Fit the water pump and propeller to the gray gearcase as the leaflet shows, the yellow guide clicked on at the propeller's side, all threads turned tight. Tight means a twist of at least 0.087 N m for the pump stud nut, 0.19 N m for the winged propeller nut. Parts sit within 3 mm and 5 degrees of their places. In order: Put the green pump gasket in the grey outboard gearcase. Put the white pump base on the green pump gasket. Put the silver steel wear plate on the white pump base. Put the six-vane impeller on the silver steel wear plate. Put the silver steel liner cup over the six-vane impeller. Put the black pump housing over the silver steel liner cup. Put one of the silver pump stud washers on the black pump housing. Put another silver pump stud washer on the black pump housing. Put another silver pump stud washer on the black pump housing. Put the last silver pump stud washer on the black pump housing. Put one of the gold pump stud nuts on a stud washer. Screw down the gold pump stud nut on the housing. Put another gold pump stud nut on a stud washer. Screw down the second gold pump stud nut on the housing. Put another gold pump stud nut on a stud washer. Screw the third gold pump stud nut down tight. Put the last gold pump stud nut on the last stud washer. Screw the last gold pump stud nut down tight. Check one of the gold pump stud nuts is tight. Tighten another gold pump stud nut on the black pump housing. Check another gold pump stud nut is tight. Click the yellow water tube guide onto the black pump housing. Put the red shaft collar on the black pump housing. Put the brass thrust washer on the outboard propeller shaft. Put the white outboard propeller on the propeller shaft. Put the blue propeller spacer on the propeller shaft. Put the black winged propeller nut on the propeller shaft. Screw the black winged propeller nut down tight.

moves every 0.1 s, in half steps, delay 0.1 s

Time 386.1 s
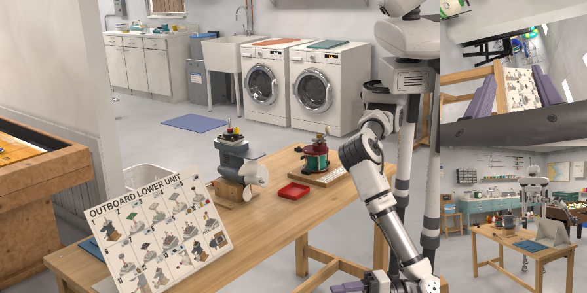C520 R557687488401499485501400500050e585621551

B512518563
B511516557
B510514550
B509512543
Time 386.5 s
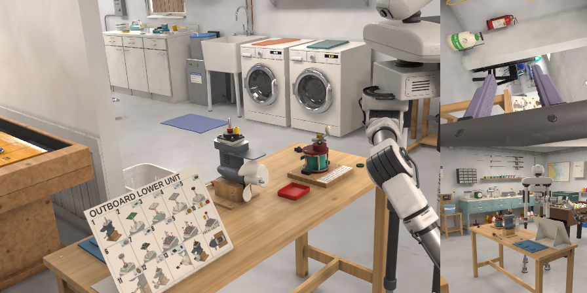C520 R581687460405499467501400500050e596621527

B508510536
B506507528
B504505520
B502503511
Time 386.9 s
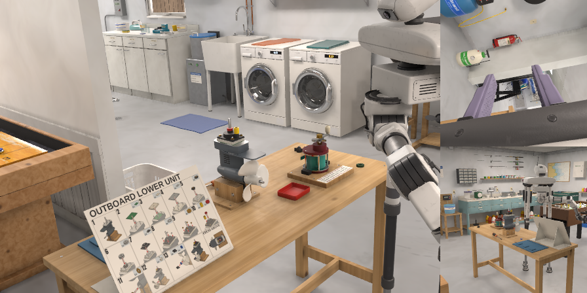C520 R596687446410499457501400500050e605621514

hold
hold
hold
hold
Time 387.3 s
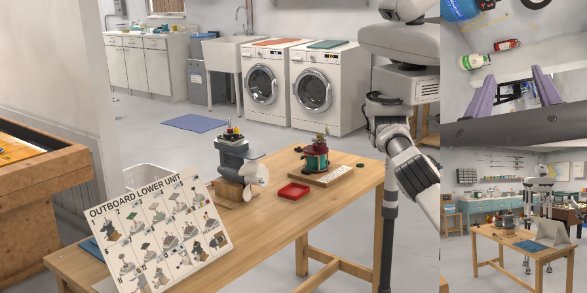C520 R599687444410499456501400501050e606621512

hold
R484486526497504490490
R467472554493508477500
R449456580488512466500
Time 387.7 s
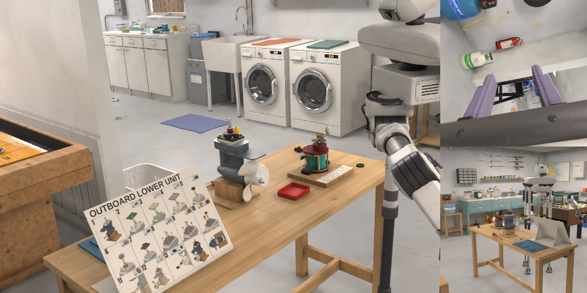C520 R597685447410502457496400502050e605620512

R441450597485516458500
R435444606486518454500
R433444608486520454500
R435444608486520456500
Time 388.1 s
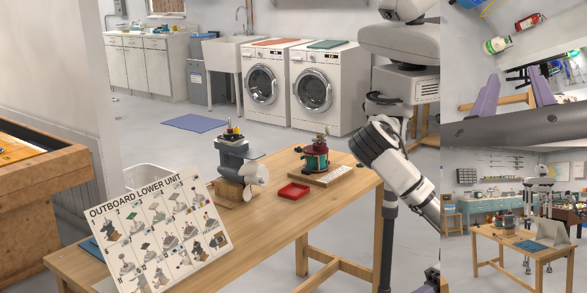C520 R585675466410526465468406512040e582603520

R435444608484518453500
R437442609484518453500
R437442607486518456500e406418649
R442446601487518458500
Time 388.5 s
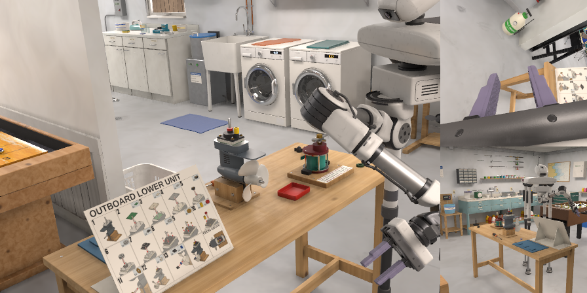C520 R572664488419551471442423527040e558586542

R447452594487516460500e429452668
R449456592487516460500e420506679
R449458594487516460500e410566692
R444460600487518462500e421598699
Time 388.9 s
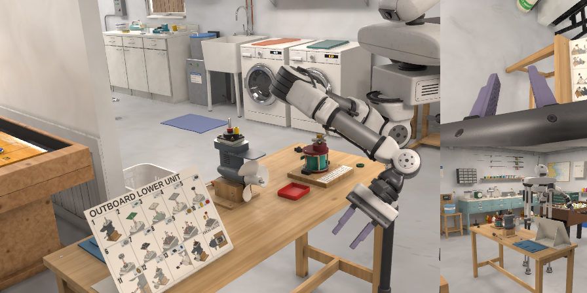C520 R561654508433570474427445540040e542577577

R439464607489522464500e459580700
R436468617490528466500e499554693
R436472621493534473500e521540676
R435478623495536475500e545522661
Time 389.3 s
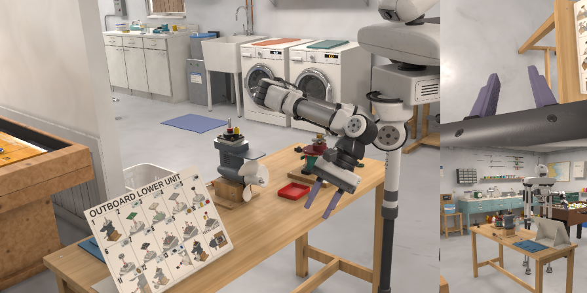C520 R549647530449583478423468556040e533593617

R437486625497538477500e561516651
R437490627499538478500e567526636
R439494627499538478500
R437494625499538478500
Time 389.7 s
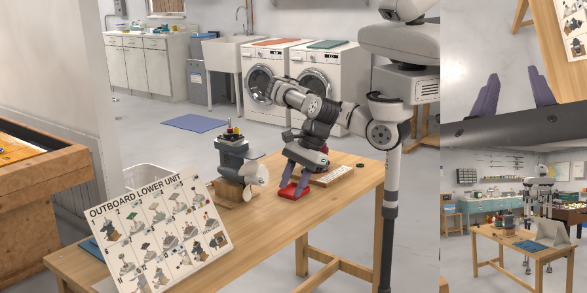C520 R536644556459591488437481575040e544598649

R439494625499538478500
R441494625499538480500
R441494625499538480500
R439494623499536478500
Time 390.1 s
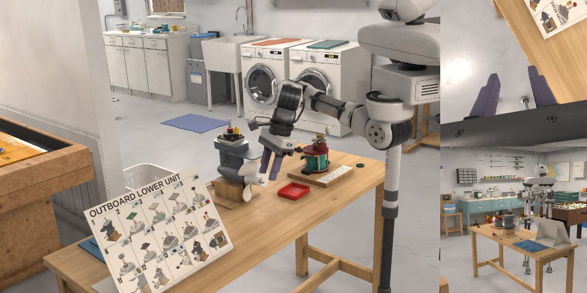C520 R523643581472596496457491590040e559605669

R439494623499536478500e558484536
R440496621499538478500e549474527
R438498621499538478500
R434506616499536478500e521474507
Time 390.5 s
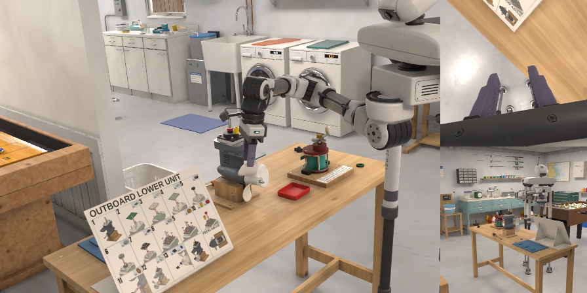C520 R511642607488599500481498598040e571604677

R427516613498534482500e506474497
R421522609500532488500
R416532604499524494500
R410542597500520498500
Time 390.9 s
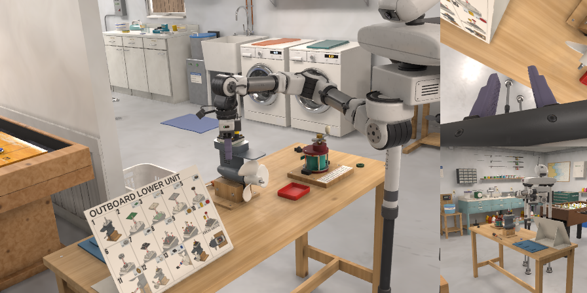C520 R495645630500600499505501600040e572601678

R407552591502518500500
R409562581502516502500
R412574573502518502500
R417590562502516502500
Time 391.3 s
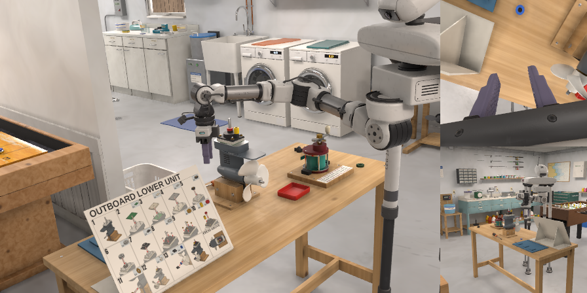C520 R477656648501600499518501598040e565607674

R427606547504510503500
R444622529
R463632507
R477636493502500500500
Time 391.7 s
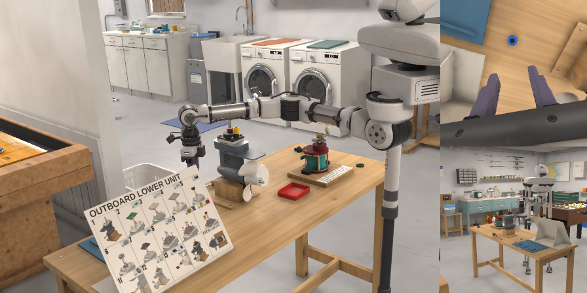C520 R464678657500600500524500597040e555617667

R484632486
R490616487
R495588491500500502500
R499556496
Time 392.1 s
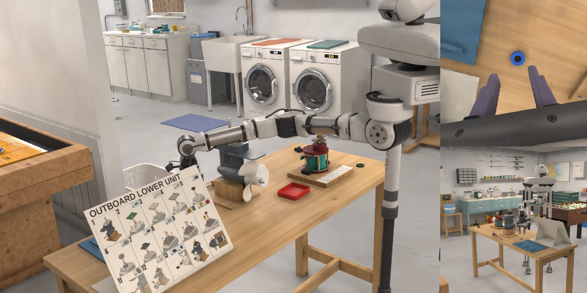C520 R461703655501600500525500597040e551630662

R500526498
hold
hold
hold
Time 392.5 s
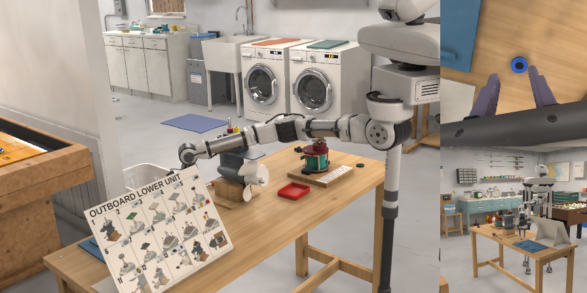C520 R461708655500600500525500597040e550634661

R499516510
R500532518
R500542514
R499534506
R500522500
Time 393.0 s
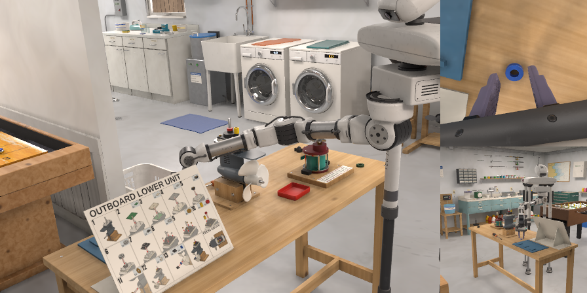C520 R461713658500600500525500597040e550637660

hold
hold
R500502500500500500460
hold
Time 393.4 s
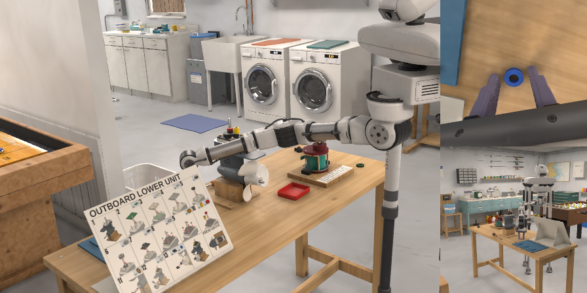C520 R461716658500600500525500597040e550638660

hold
hold
hold
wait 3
R504476499
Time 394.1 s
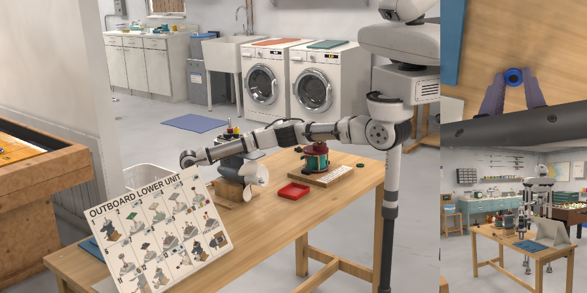C520 R461716658500600500525500597025e550638660

R513446496
R530414490
R549400482
R561394478e555450556
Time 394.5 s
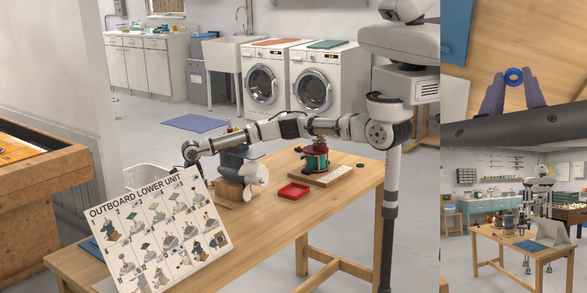C520 R465704656499600501525500597025e553633665

R568396475
R579406470
R589418467
R599434465
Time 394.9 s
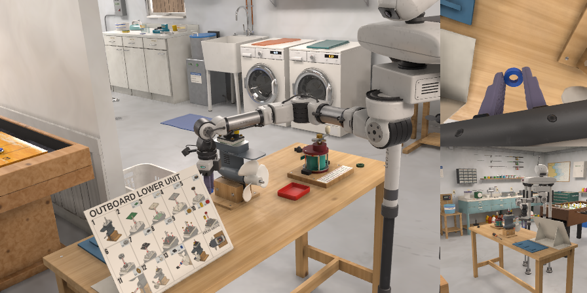C520 R480684651499600501525499597025e566622676

R608450460
R614468459
R617482457
R619492455
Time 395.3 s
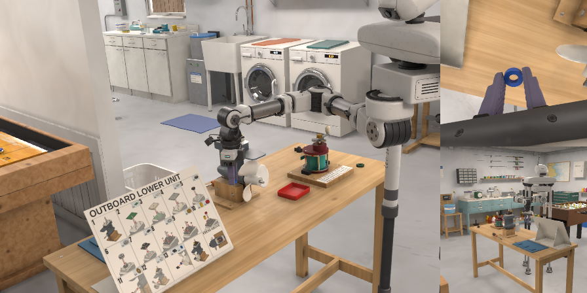C520 R502675644500600501525499597025e581616685

R617496455498500500500
R610498458
R600500463
R578500472
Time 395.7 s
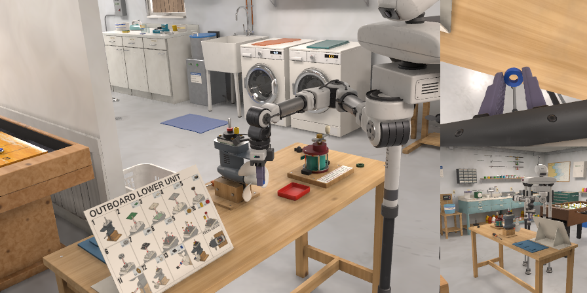C520 R525674635499600501525500597025e597614690

R555498481
R528498490
R509500495
hold
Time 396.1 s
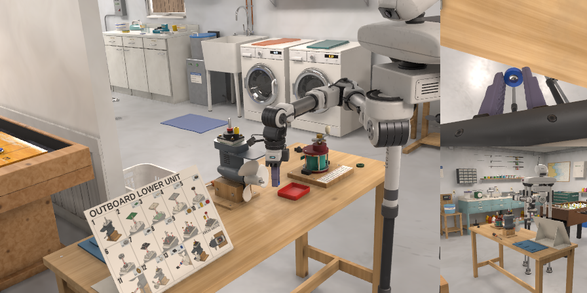C520 R535674632500600500525500597025e605614691

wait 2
R500500498
R499500496500498500500 B500500499
R499500494 B499499498
R499500492 B499499497
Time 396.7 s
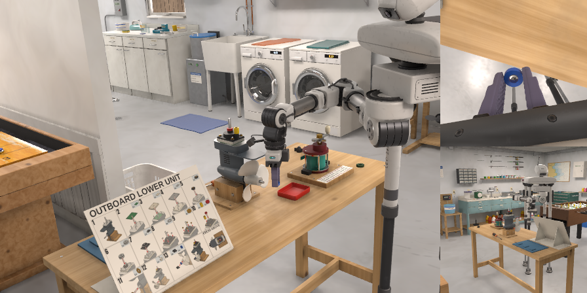C520 R535674632500600500524500597025e604614691

R499500490 B499499496
R497500490500498500500 B499499495
R496500485 B499498495
R496500483500498500500 B499498494
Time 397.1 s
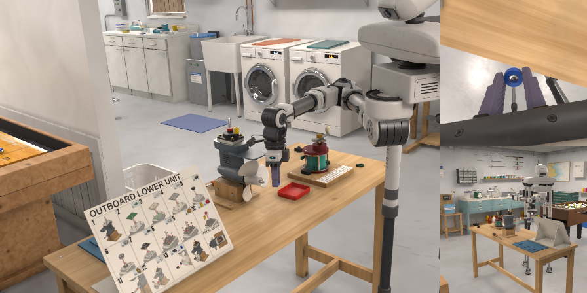C520 R535674632500600500524500597025e604614692

R496500481500496500500 B499498493
R496500481 B499498492
R497500477500496500500 B498498491
R497500475 B498498491
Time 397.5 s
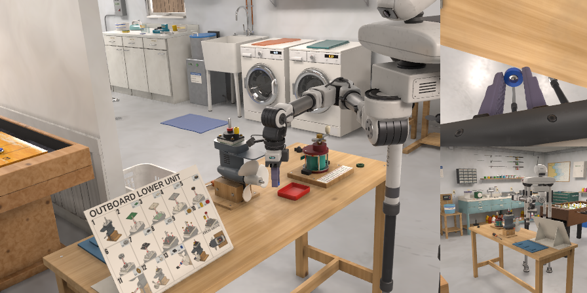C520 R535674632500600500525500597025e602613694

R495500473500496500500 B498497490
R495500473500496500500e474506495 B498497489
R494500471498494500500 B498497488
R494500469 B497497488
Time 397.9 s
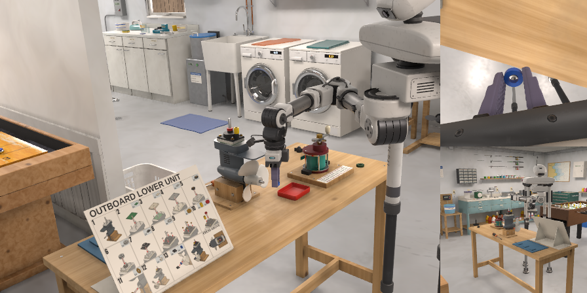C520 R535674632500600500525500597025e599613696

R495498465500494500500 B497496487
R495500463500494500500 B497496486
R493500461500494500500 B497496485
R493500459500494500500 B497496485
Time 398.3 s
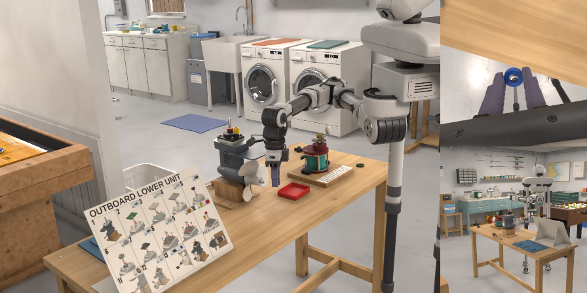C520 R535674632500600500524500597025e596614699

R494500457500494500500 B497496484
R494500457500494500500 B497496483
R492502457500492500500 B496495482
R492500453500492500500 B496495482
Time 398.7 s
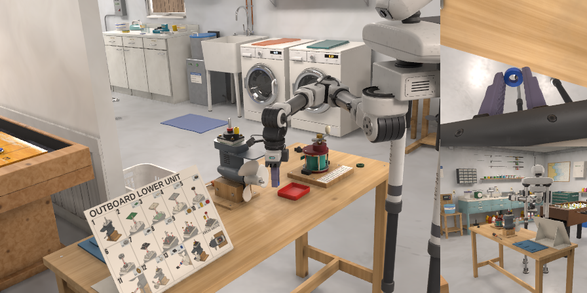C520 R535674631500600500525500597025e592613702

R492500451498492500500 B496495482
R492500451498492500500 B496495481
R491500448500492500500 B496495480
R491500446500492500500 B496495479
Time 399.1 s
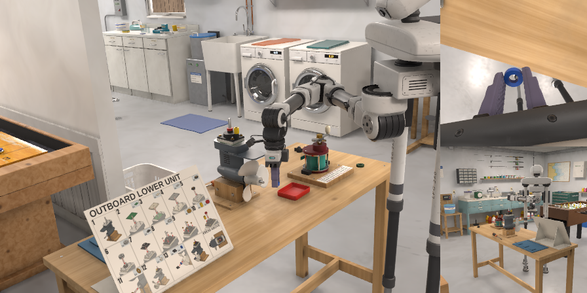C520 R535674631500600500524500597025e588612706

R491500446500492500500e445506477 B496494479
R491500444500492500500 B496494479
R491500444500492500500 B496494478
R491500442500492500500 B495494477
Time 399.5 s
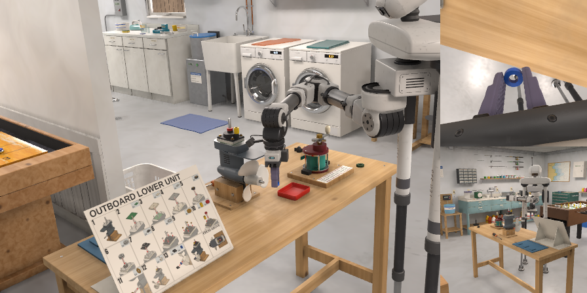C520 R535674631500600500524500597025e582613709

R490500440498490500500 B495494477
R490500440498490500500 B495494477
R490500438500490500500 B495494477
R490500436500490502500 B495493476
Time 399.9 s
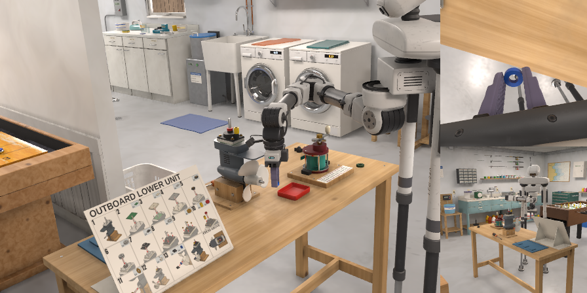C520 R535674631500600500524500597025e578612712

R490500436500490502500 B495493475
R490500436500490500500 B495493475
R490500436500490500500 B495494475
R491500434500490500500 B495494475
